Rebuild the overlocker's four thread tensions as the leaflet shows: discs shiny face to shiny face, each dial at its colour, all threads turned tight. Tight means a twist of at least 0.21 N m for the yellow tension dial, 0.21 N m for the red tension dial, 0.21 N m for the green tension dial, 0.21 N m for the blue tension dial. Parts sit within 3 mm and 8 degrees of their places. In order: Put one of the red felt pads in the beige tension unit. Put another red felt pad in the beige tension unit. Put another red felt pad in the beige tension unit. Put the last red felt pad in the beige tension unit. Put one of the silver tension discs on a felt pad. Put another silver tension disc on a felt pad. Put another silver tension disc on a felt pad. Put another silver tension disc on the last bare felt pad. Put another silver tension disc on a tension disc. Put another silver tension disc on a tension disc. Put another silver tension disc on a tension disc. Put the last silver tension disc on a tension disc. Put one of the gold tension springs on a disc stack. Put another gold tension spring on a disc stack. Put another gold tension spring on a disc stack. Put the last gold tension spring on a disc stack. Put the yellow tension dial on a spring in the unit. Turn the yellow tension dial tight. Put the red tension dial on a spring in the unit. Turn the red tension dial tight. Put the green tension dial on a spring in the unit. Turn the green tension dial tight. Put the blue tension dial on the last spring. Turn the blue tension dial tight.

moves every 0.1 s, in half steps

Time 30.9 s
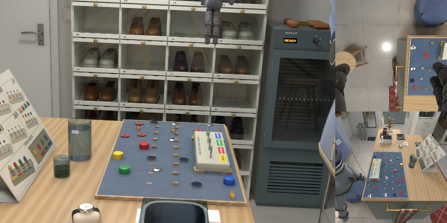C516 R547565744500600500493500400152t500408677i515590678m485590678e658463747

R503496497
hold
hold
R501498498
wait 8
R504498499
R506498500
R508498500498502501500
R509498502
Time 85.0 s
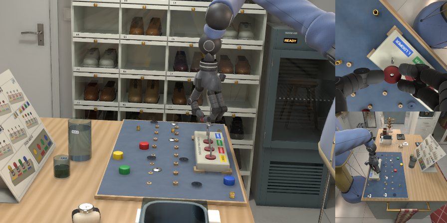C516 R538625655499600500563500423022t500477658i515522659m485522660e579506749

hold
hold
R509502503
R515506508
R515510508
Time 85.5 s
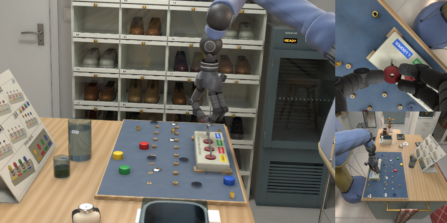C516 R540626656499600500563500423022t500477658i515522659m485522660e580507750

R512512507
R507512504
R504510501
R503508497
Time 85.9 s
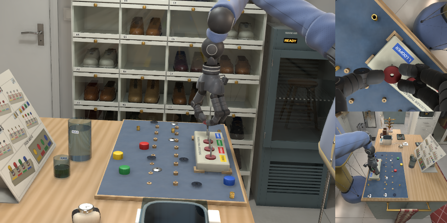C516 R541629658499600500563500423022t500477658i515522659m485522660e580509752

R503506497
R501504498
R502502499
R501502498
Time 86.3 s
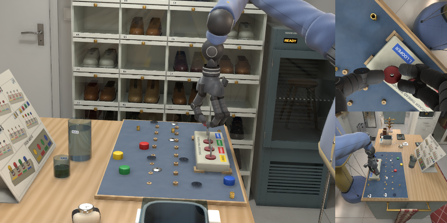C516 R541631658499600500563500423022t500477658i515522659m485522660e580510752

R501502498
R501502498
hold
hold
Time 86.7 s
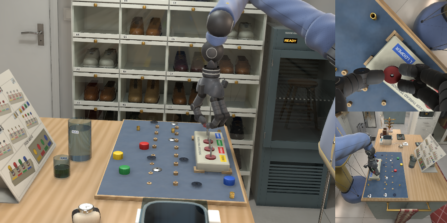C516 R541631658499600500563500423022t500477658i515522659m485522660e579510752

hold
R501502498
R501508498
R501516498e496510499
R503520497e496510501
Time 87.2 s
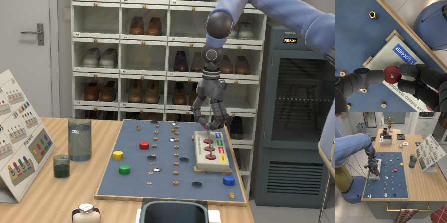C516 R541634657500600500563500423022t500477658i515522659m485522660e578511751

R504522499t500504499i500497500
R502520499
R501516498
R501512498t500503498i500498499m500497499
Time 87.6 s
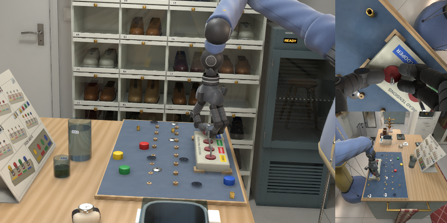C516 R541638658500600500563500423021t500478658i515522660m485522660e577514751

R501506498t500501499i500499499m500499499
R503502497t500499500i500501500m500501500
Rt500497500i500502500m500502500
Rt500496500i500504500m500504500
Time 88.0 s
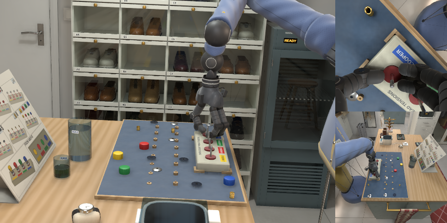C516 R541640657499600500563500423023t500477658i515522660m485522660e576515751

Rt500495500i500505500m500504500
hold
hold
R501482498t500501501i500499500m500499501
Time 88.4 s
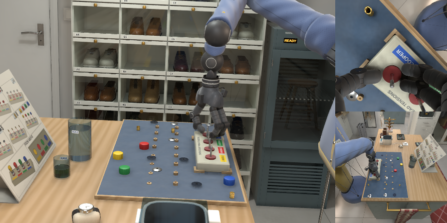C516 R541640657499600500563500423032t500472658i515527660m485526660e576515751

R500466500500502500500
R495448512500508500500
R487440527502518499500e542478521
R472458552500536500500e551494531
